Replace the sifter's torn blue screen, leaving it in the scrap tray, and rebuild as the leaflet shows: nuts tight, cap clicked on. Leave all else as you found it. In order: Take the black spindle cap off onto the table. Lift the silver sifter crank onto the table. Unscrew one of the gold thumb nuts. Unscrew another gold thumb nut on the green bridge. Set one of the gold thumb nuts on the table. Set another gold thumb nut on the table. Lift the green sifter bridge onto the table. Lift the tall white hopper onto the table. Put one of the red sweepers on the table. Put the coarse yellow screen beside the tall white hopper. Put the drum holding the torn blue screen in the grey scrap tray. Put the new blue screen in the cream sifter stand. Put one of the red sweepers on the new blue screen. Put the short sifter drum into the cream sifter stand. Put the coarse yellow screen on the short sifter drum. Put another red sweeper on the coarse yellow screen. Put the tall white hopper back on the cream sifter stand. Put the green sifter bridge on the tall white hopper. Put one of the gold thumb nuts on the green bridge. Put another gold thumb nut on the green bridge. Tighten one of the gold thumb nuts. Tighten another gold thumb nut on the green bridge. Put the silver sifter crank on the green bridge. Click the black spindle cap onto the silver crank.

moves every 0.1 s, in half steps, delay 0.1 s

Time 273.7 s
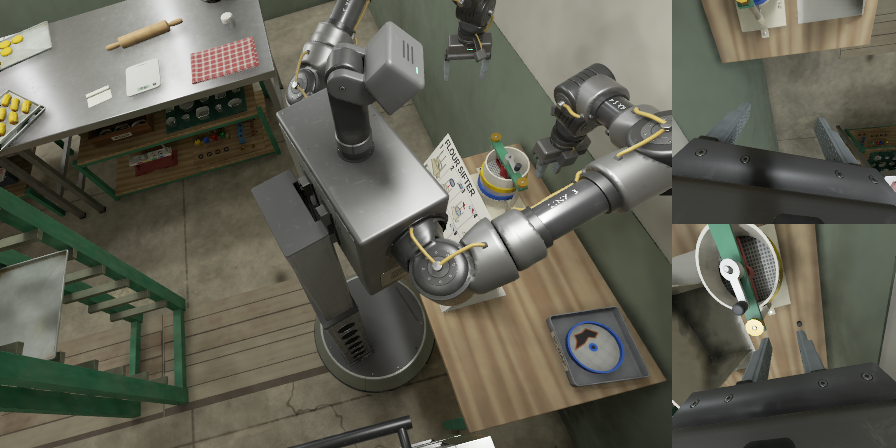C560 R605731395500600500598500522036e602636339 L561715477500600500401500512089e503621492

R542590445
R536600451
R527604460
R520608468e508572503
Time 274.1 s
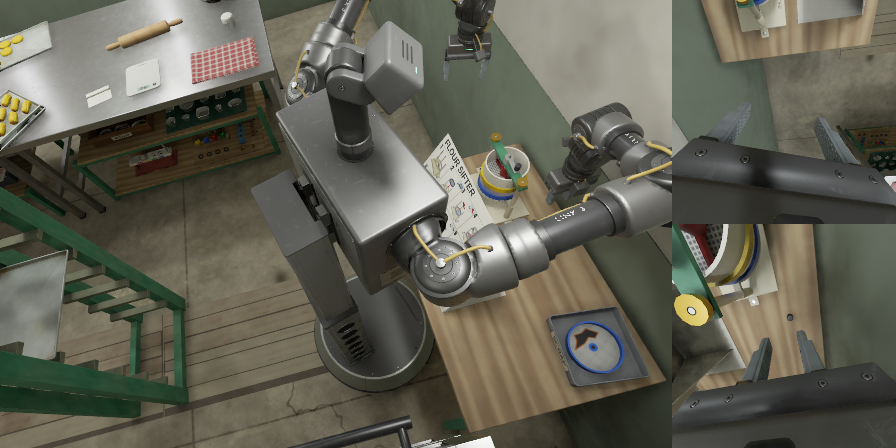C560 R614749385499600500597501522036e608647330 L561715477500600500401500512089e503621492

R514608477500500498500
R507606485
R501594492
R500576496
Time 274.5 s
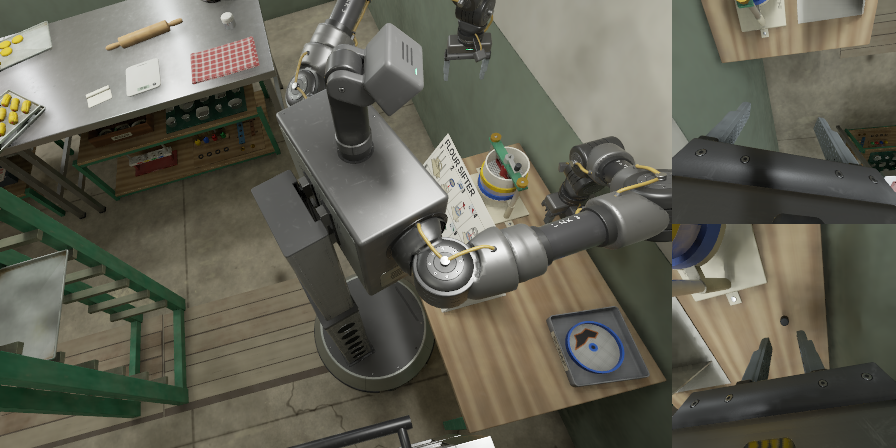C560 R617770381500600500597500523036e609661330 L561715477500600500401500512089e502622492

R498546498
R496520498
hold
hold
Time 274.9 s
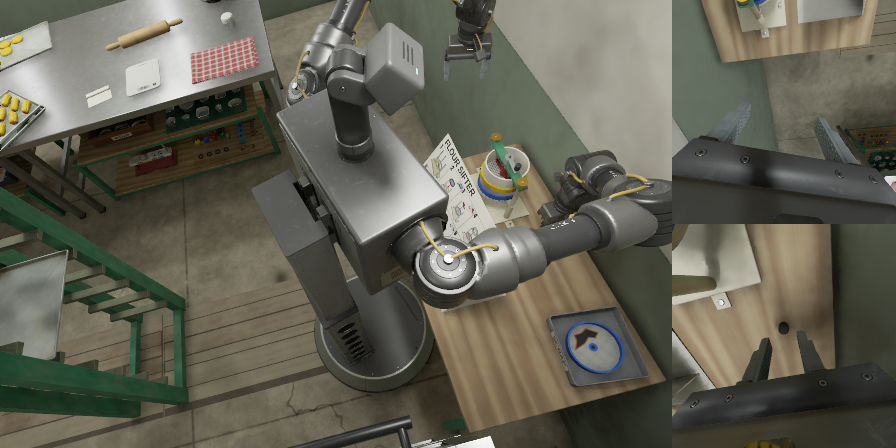C560 R617778380500600500597500522036e609669331 L561715477500600500401500512089e502621492

hold
R498522500
R498542500
R496554498
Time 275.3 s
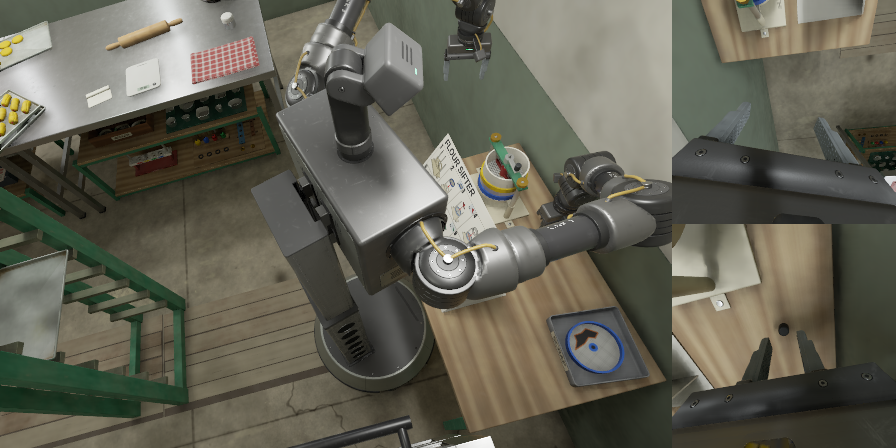C560 R617780381500600500597500522036e609670332 L561715477500600500401500512089e502621492

R498548498
R498534498
R498520498e493534509
hold
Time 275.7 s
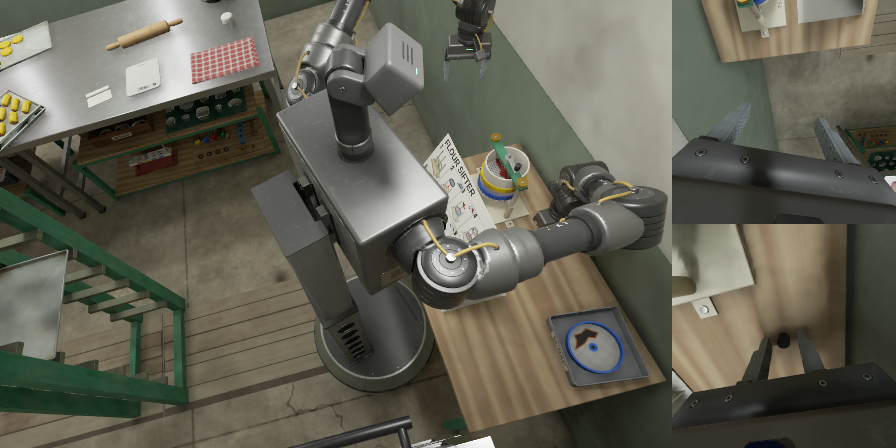C560 R617789381500600500597500523036e607677333 L561715477500600500401500512089e502622492

hold
hold
R496502498500500500464
hold
hold
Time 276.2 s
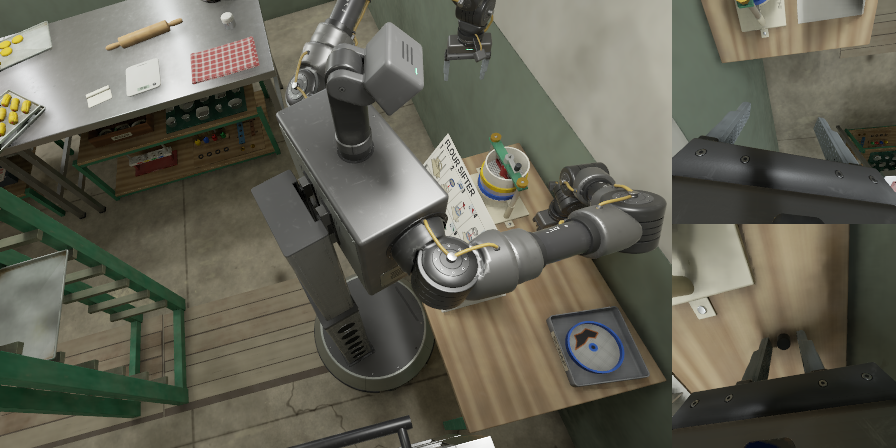C560 R617789381500600500597500523035e607679333 L561715477500600500401500512089e502621492

R498500498
R498496498
R498476498500498500500
R496450498500494500500
